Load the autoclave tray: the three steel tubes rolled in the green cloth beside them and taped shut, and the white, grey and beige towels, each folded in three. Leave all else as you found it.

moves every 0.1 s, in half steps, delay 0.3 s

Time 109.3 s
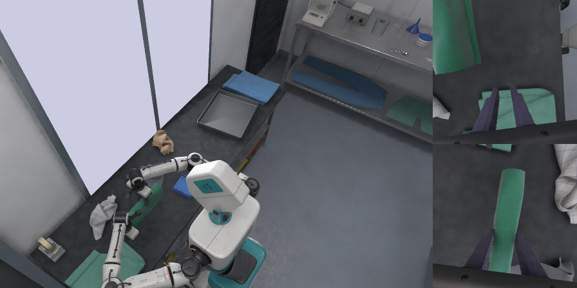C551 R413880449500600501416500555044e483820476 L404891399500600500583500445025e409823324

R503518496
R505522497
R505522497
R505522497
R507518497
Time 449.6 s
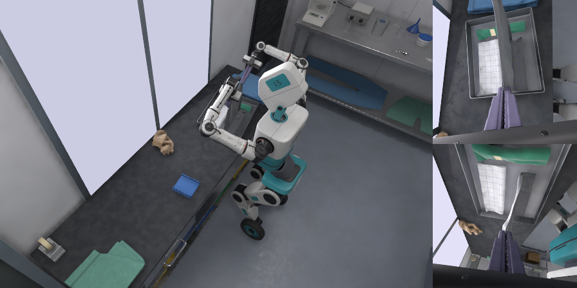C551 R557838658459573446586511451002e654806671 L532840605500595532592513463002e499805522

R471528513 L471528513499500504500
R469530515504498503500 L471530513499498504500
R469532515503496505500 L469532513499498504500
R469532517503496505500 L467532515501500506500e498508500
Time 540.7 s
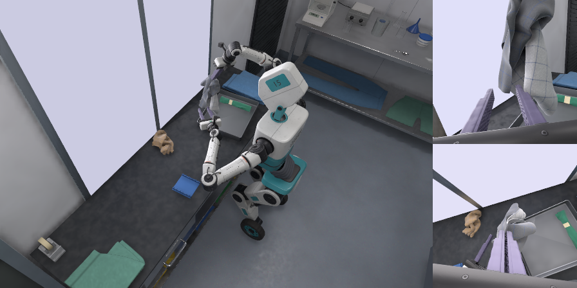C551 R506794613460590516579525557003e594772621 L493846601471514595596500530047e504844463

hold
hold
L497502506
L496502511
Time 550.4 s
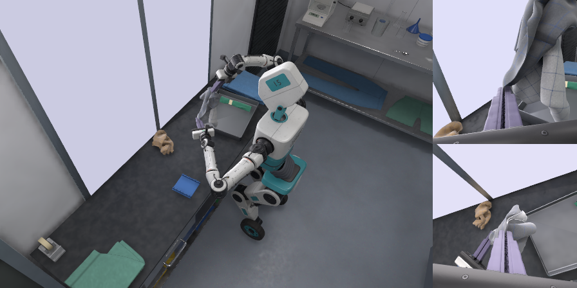C551 R506805597454588509575534556003e597773627 L484851582476521595597500525003e515832446

R499518480 L492506466496502499500
R499518480495498503500e498500500 L492504464496502499500e526500480
R501528472495498503500e503504509 L490506454494504499500
R502538466493498505500e500508512 L486504439492506499500
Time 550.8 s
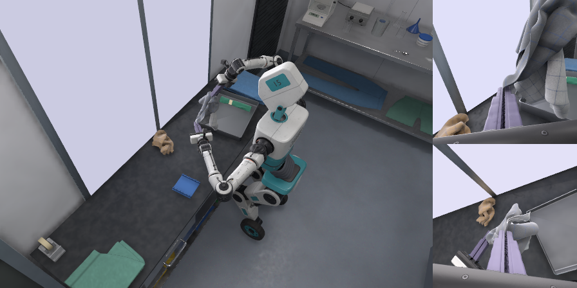C551 R506809592451587506574538555003e597774629 L481852574477523594597500524003e521829440

R502548462493498505500 L488506429492506499500
R504554462491498505500 L490504427492506499500
R502556462491498505500 L488504429490506498500
R502556466491498505500 L485504433490506498500e533510485
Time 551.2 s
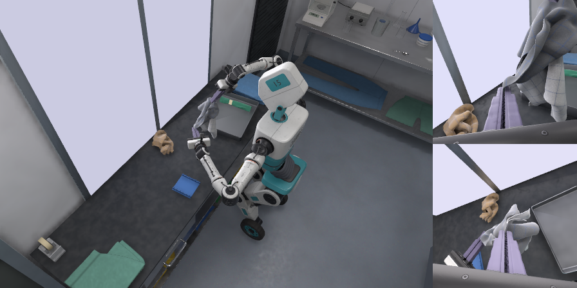C551 R506816585449586502572542555003e597774630 L479853562480528594598500521003e529829435

R497556469493498505500e492512509 L482506440490504498500e522512490
R493556472493498505500e489510506 L479506448490504498500
R488554474493498505500e485512504 L477506456492504499500
R486554477493498505500e484518501 L476506461492502499500
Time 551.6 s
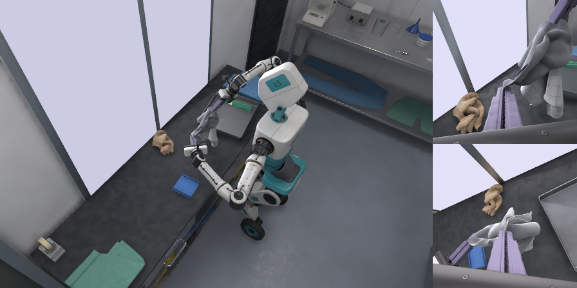C551 R506829577446584496570548553003e596778633 L477854547484534592598500517003e538831430

R483550481493498505500e482518499 L475506467492502499500
R481550482495498505500 L475506469492502499500
R479548482495498505500 L476506472492502499500
R479550482495500505500 L478506474492502499500
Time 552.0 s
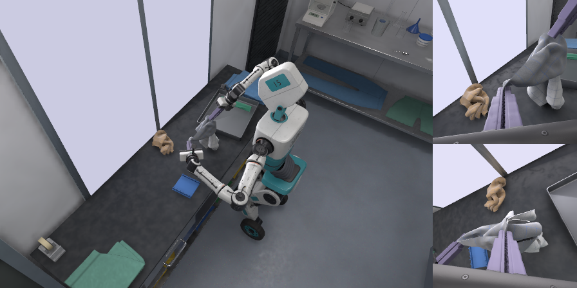C551 R504841572443582491568552552003e593781633 L472855537486540591599500515003e540832429

R478550484497500506500 L478504476492502499500
R478550484497500506500 L478504476492502499500
R476548484497498506500 L479504478492500499500
R476548484497498506500e476520486 L481504482494500501500
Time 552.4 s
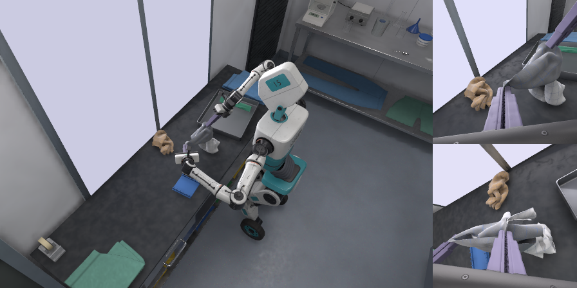C551 R499852568441579488565557550003e588785633 L467857531489545588599499513003e538831430

R474550483497498506500e477520482 L480502484494500501500
R471550481499498506500 L481500482492500499500
R469552480499496506500 L480498484492500499500
R467552482499494506500 L480496488494500499500
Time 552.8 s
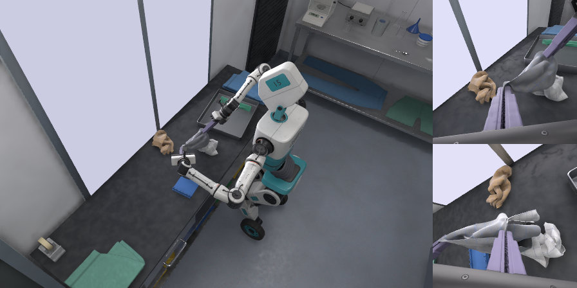C551 R494862564438577485562560550003e583790630 L463858526489550586599500512003e535831431

R467552482501492506500 L479496490494500499500
R467550482503492509500 L479494490492500499500
R468548484501494506500e477530478 L483494493494498501500
R472544487501494504500e479532480 L486494498494498501500
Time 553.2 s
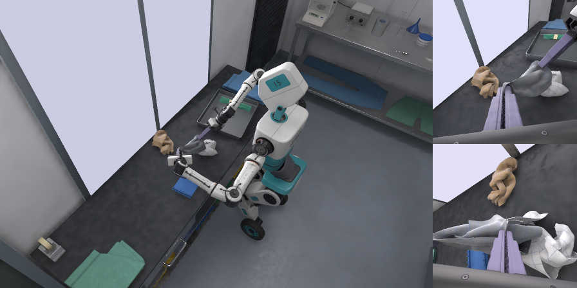C551 R487874559435574482558563551003e577797626 L459857523490555583599499512003e532830433

R476540488503494505500e480544488 L490494498494500499500
R477540490503496505500e481556495 L491494503496500499500
R477540492502496502500e485548493 L493494505496498501500
R477538492502496502500e486546489 L493494505496498501500
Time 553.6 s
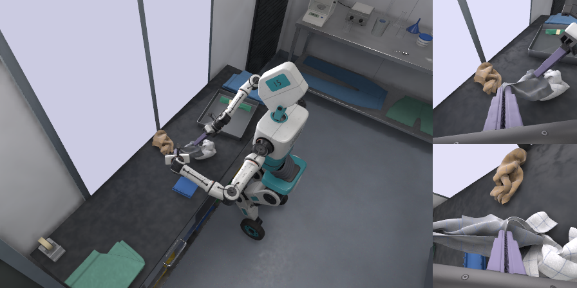C551 R480883555433571478552566555003e572805622 L455857523491560580599499512004e528830435

R479530490502496502500e489548494 L497498506496500499500
R481528493502498502500e489548492 L497498506496500499500
R485524493502498502500e493536493 L499496506496500499500
R489520496502498502500e495526493 L499496504
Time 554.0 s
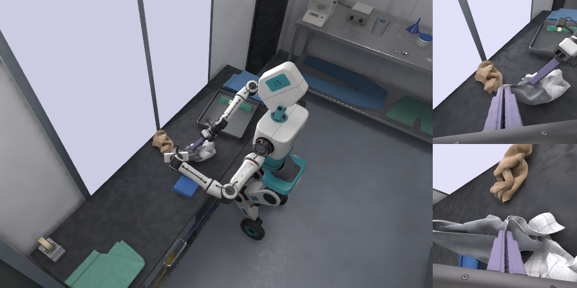C551 R475891552432569477548567557003e568815620 L454856524490563577599500513003e526829436

R494514499e498518498
Re498506498 L498498500500500500500
R501504504502500498500
L500498500
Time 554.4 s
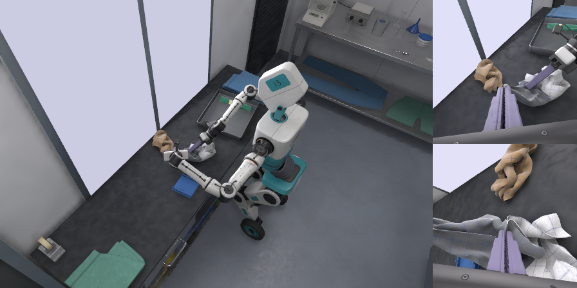C551 R472895550431568475545568558003e567823619 L454856525491565576599499512003e524829438

hold
hold
hold
hold
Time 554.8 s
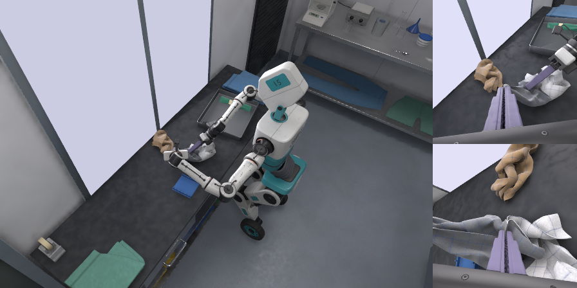C551 R472895550431568475545568558003e567824618 L454856525491565575599499512003e524829438

R500500500500500500500
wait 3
R501502504502500498514
R501502504502500498507
hold
hold
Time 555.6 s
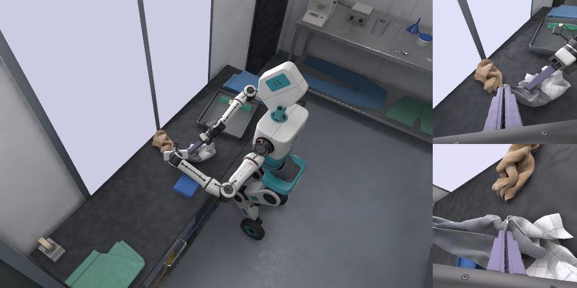C551 R472895549430567475544568558003e567824618 L454856525491565575599499512003e524829438

hold
hold
R500500502500500500510
hold
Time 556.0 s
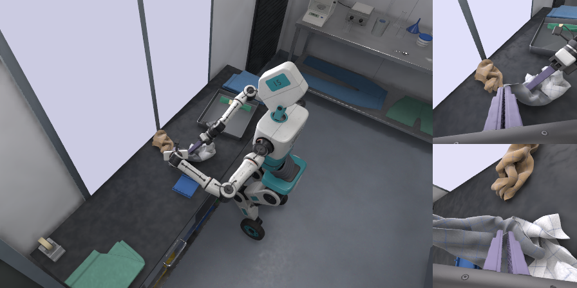C551 R472895549431568475545567559010e567824618 L454856525491565576599500513003e524829438

R500500500
hold
hold
hold
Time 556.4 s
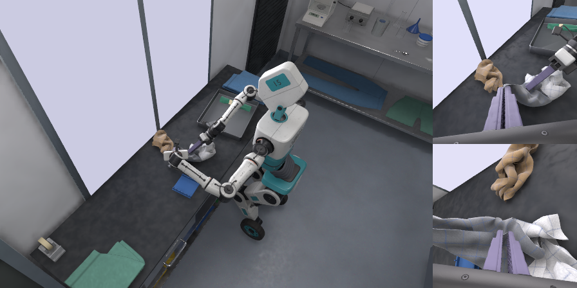C551 R472896550431568475545567559011e567824618 L454856525491565576599499512003e524829438

R500500500500500500510
hold
hold
R506496503500502500500
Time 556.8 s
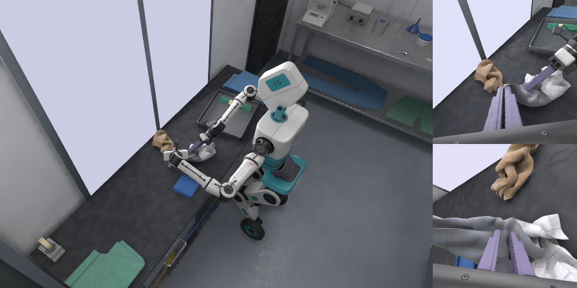C551 R472895550431568475545567559029e567824618 L454856525491565576599499512003e524829438

R513492508500502498504
R523482510 L502494502
R529474511 L502488502
R531468511 L503476505
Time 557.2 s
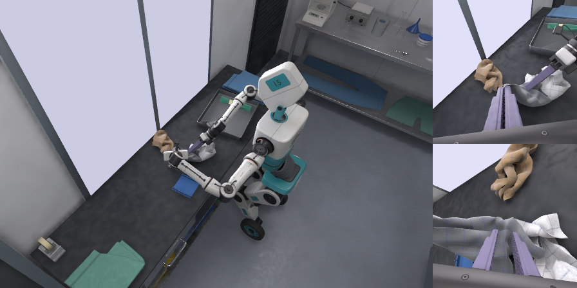C551 R473895550431568476545567558034e567824619 L454856525491565576599499512003e524829438

R533466512502500500500e514464523 L503466509500498500500
R534466514 L502458511
R535466518504496501503 L504454511500498500500
R537464523508492503500 L506450513500498500500
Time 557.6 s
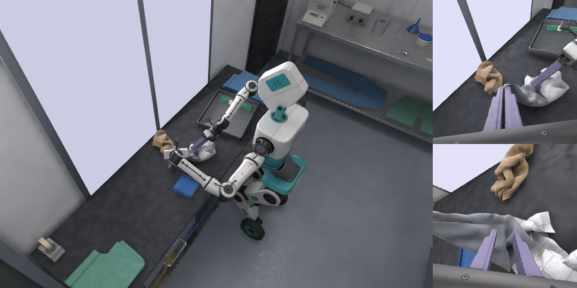C551 R479889553431568476546567559034e569820624 L454852526491565576599499513003e523828438

R540462527511490506504 L508448515500498500500
R544460530515488507500e533454534 L508448515500498500500
R543458532517486507500e537448531 L508450515500498500500
R545458534519484509500e541450531 L508452515500496500500
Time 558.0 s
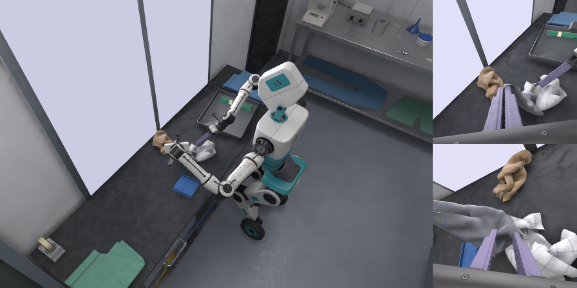C551 R487881557430568476542565563037e573812631 L455842528489565575599500514003e521828440

R545458536521484510500e545452532 L509454516
R544458538521484510500e548454528 L511452518502498500500
R543460536521484510503e550456527 L513450520502498500500
R539462535520486512500e549460523 L514446523500496500500
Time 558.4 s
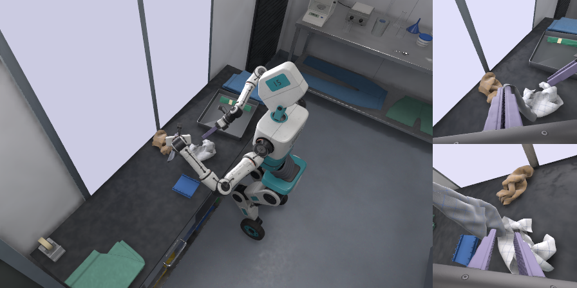C551 R497872565428566477530559575038e581802639 L457831532488565575599499517003e518826443

R535464534520488512500e547464520 L516442527500496500500
R533466532520488512500 L516444527500496500500
R531468532522490512500 L516444527500496500500
R532468536524490512500 L518444527500496500500
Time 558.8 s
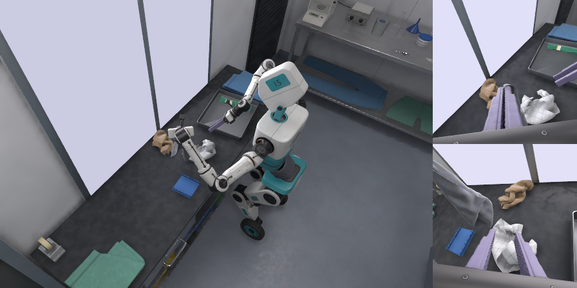C551 R506863573425562479516548586041e592792645 L460820536486565575598499519003e514823447

R532466536524490514500 L518446527500496500500
R530468536524490516500e549478512 L518448527
R529468533526492517500 L516448527500496500500
R527470533526492517500 L516452525
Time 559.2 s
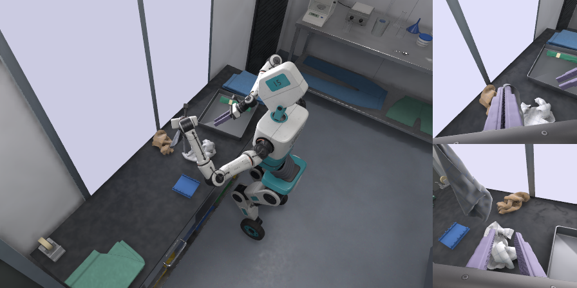C551 R513856580420558483504534594041e602786649 L463807542484565574598499522003e509819453

R527472531524492514503 L514456523502496500500e494470521
R524476528522492514500 L513462520
R520478524520494514500 L511466516
R517482519515496509500 L508474514500498500500
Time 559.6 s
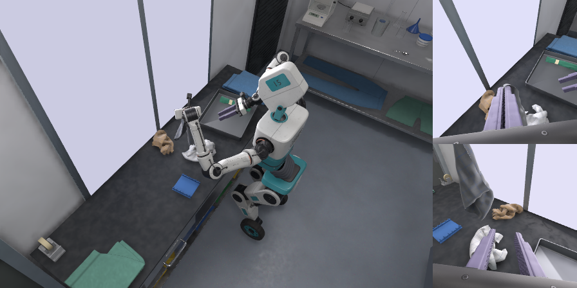C551 R519849588414550487494516599041e613783653 L467796548482565574597499524003e506813460

R512486514511496506500 L506480511
R507492507 L505488505
R502498502502500502500
hold
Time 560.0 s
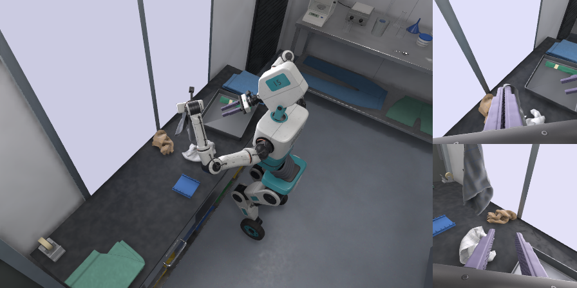C551 R523844593411544489489502599044e621782655 L469790552481565574597499526003e505808464

R500502500500500500500
hold
R500500500
hold
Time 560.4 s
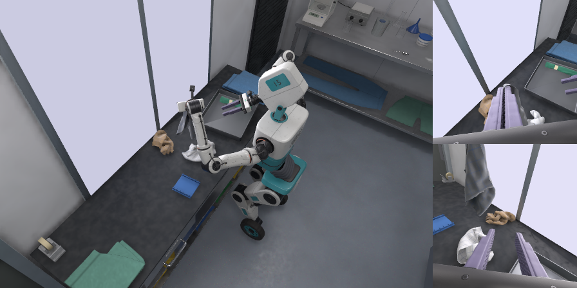C551 R524844593410542489488500599044e623782656 L469789552481565574597499526003e505807465

hold
hold
hold
hold
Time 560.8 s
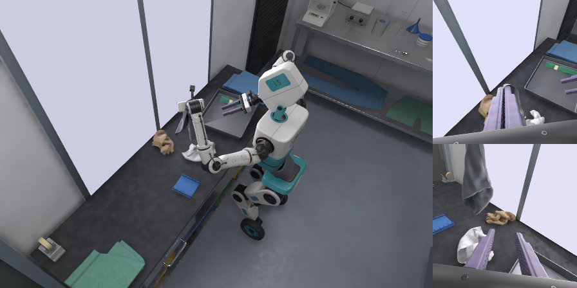C551 R524844593410542489488500599044e623782656 L469789552481565574597499526003e505807465

hold
hold
hold
hold
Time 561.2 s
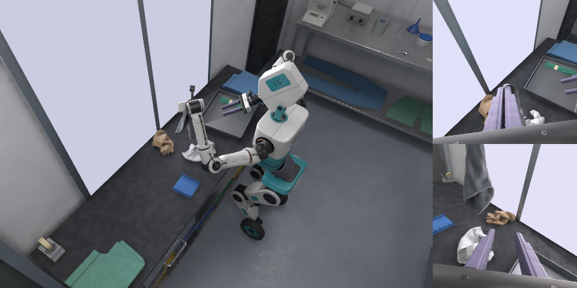C551 R524844593410542489488500599044e623782656 L469789552481565574597499526003e505807465

hold
hold
hold
hold
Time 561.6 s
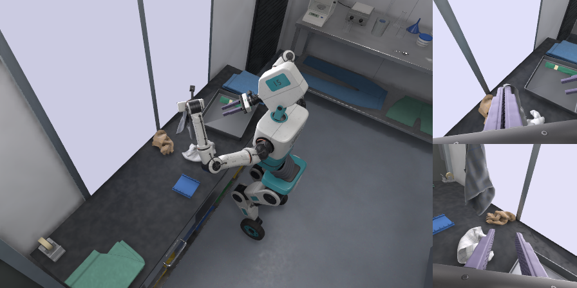C551 R524844593410542489488500599044e623782656 L469789552481565574597499526003e505807465

hold
hold
hold
hold
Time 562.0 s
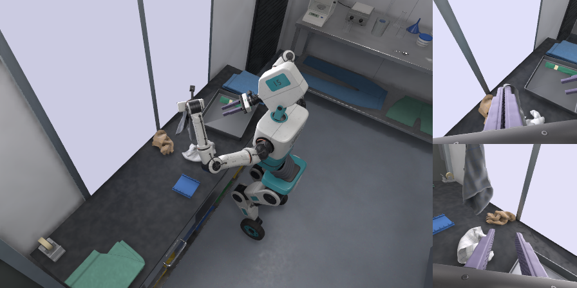C551 R524844593410542489488500599044e623782656 L469789552481565574597499526003e505807465

hold
hold
hold
hold
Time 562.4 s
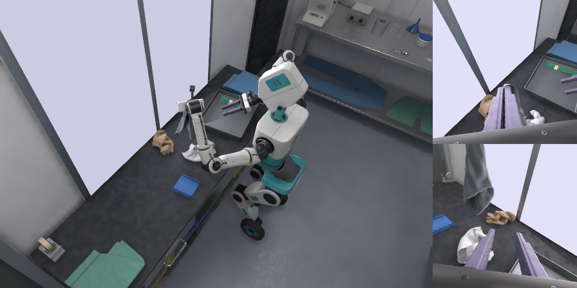C551 R524844593410542489488500599044e623782656 L469789552481565574597499526003e505807465

L500500502
R498498502500494500500 L505498507500504500500
R497494504500488500500 L509498510500508500500
R497490506500484500500 L514498515500510500500
R497490506500480500500e538506513 L516500515500512500500
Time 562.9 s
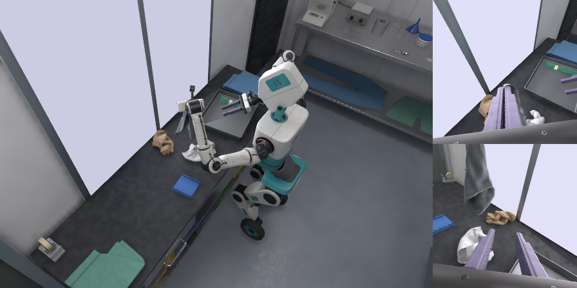C551 R524844593410542489488500599044e623782656 L469789552481565574597499526003e505807465

R497490506500478500500e537506510 L516498515500514500500
R495488505500476502500e533504508 L517498517500516500500
R495488505498474502500 L521498522500518500500
R495488505498474500500 L521498522500518500500
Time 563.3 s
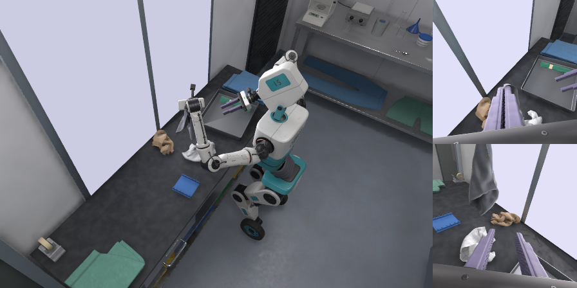C551 R523842594412543479476500597044e629784659 L472789555486565575598499519003e504806467

R497486506500472500500 L521498522500518500500
R497484506500470502497 L523498522500520500500
R497486508500470502500 L525498522500520500500
R497486508500470500500 L522498524500520500500
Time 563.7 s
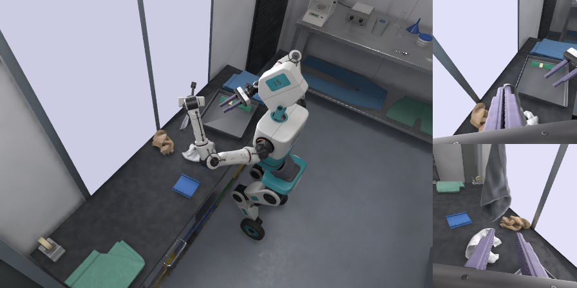C551 R522840595417542462459501591044e636784660 L476788559496565576600499506003e502805470

R497484508498470500500 L522498524502522500500
R499486508498470500500 L525498522502522498500
R499488508500472500500e476516508 L525498522500522500500
R499486506500472502500e475526516 L524498524500522500500e497488528
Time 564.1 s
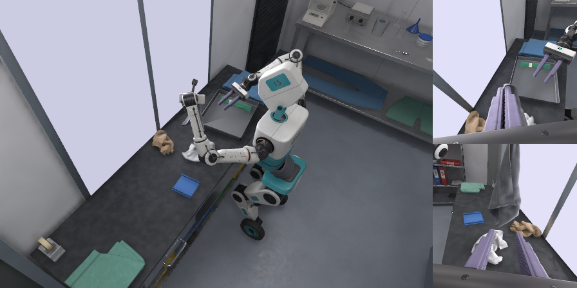C551 R521836597428541444439500579042e636780657 L481788564507565576600499491003e501804475

R499486508498474502500e473528518 L524498524500522500500
R501488508498474500500e471528515 L525498522500520500500
R501488508500476500500e471530515 L525498522500520500500
R499488508500478502500e469528513 L523498522500520500500
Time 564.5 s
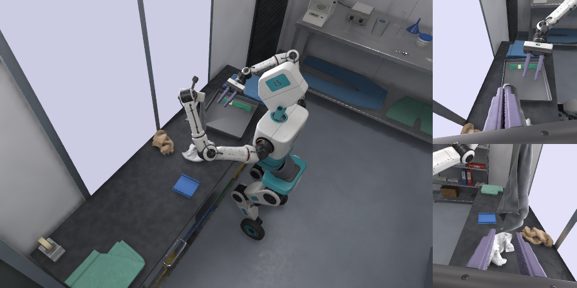C551 R521833599442540430423500564041e631782658 L486787570520564574597499474003e499803482

R499490506500480502500e470524509 L521498520500520500500
R499492506500482500500e473522505 L521500518500518498500
R499492504498486500500 L519498518500518498500
R499494504498488502500 L519498518500518500500
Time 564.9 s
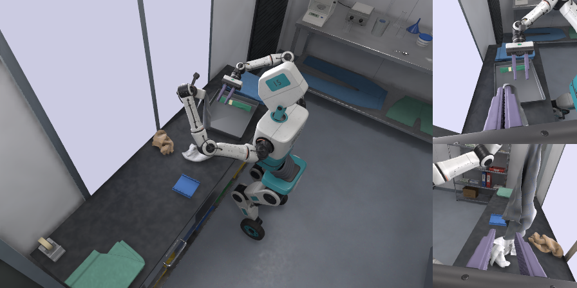C551 R521830601456540420413500549041e624788661 L491787575532565570591499459003e499801488

R500496502500492502500 L517498517502516500500
R500498502500496500500 L516498515502512500500
R500498500500498500500 L512498512500510500500
L512498510500510500500
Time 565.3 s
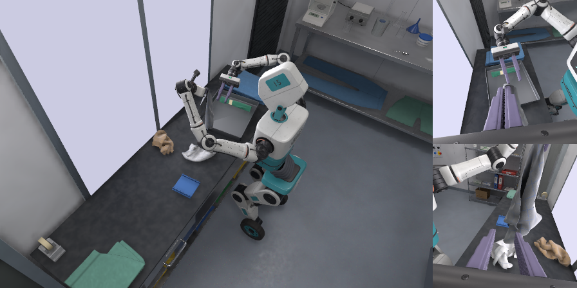C551 R521829602465539415407500538041e619792662 L495787579541564564585499447003e498799496

L511498508500510500500
L507500507500508500500
L505500505500504500500
L504500503500502500500
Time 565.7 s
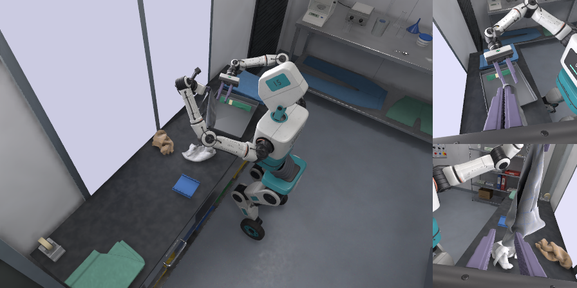C551 R521829602467539414407500536041e617792661 L498786581547564561580499440003e499798501

L502500500500502500500
hold
hold
hold
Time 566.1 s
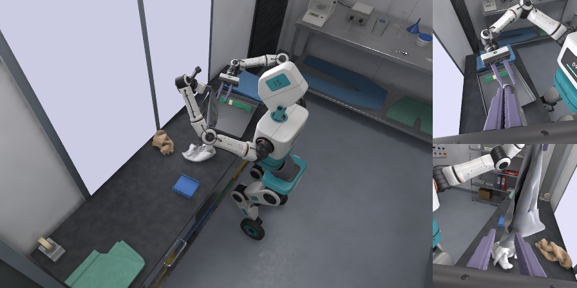C551 R521829602467539414407500536041e617792661 L500786583549564559577499436003e499798503

hold
hold
hold
hold
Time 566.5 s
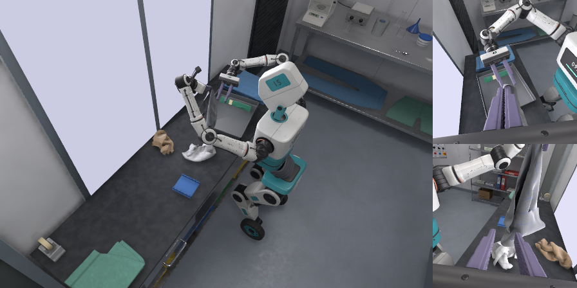C551 R521829602467539414407500536041e617792661 L500786583550564559577499436003e499798503

hold
hold
hold
hold
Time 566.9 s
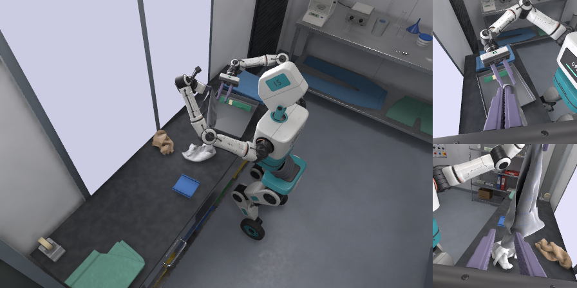C551 R521829602467539414407500536041e617792661 L500786583550564559577499436003e499798503

hold
hold
hold
hold
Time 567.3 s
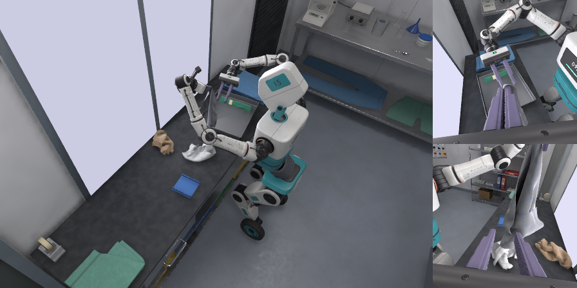C551 R521829602467539414407500536041e617792661 L500786583550564559577499436003e499798503

hold
hold
hold
hold
